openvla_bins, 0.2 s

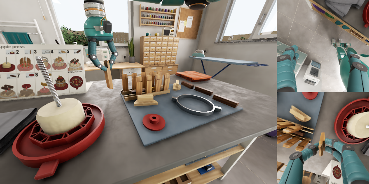R -124 -100 356, 4 88 47, -75 34 -57, 8, tips 0 -14 145, 12 12 146, -12 12 146. L -402 2 -256, 0 90 43, 74 -29 61, 126, tips 0 75 145, 12 -74 147, -12 -74 147. Base. Head -42 26. Camera 1070, 0 -90 -44

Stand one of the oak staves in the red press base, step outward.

113 123 116 128 190 157 0 128 128 128 128 128 128 128 128 128 128 128 128 128 128 128 255 128 128 128 128 128 128 128 128 128 128 128 128 128 128
